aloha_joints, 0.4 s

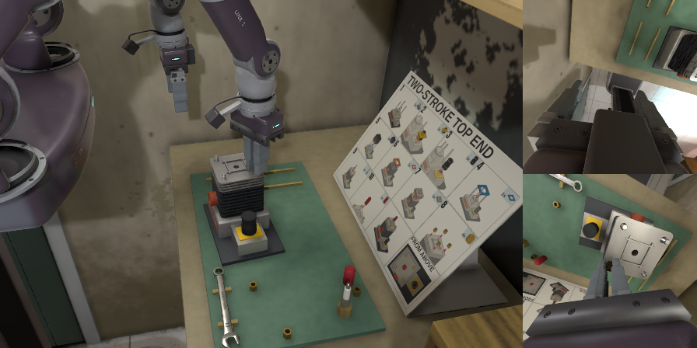R joints -29 38 31 79 0 32 -4, 435 24 174, 0 0 -100, -55 83 0, 12. L joints 18 10 37 122 0 11 -12, 301 267 220, 0 0 -100, 9 -100 0, 94. Torso joints 860. Base. Camera 291 -697 677, 17 80 -58, 98 -21 0
[0.311, 0.171, 0.644, 2.136, -0.006, 0.187, -0.213, 1.00, -0.514, 0.667, 0.549, 1.375, 0.007, 0.552, -0.074, 0.13, 0.860, 0.000, 0.000, 0.000]

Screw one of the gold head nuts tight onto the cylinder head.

[0.311, 0.171, 0.644, 2.136, -0.007, 0.188, -0.212, 1.00, -0.519, 0.666, 0.553, 1.374, -0.013, 0.546, 0.825, 0.08, 0.860, 0.000, 0.000, 0.000]
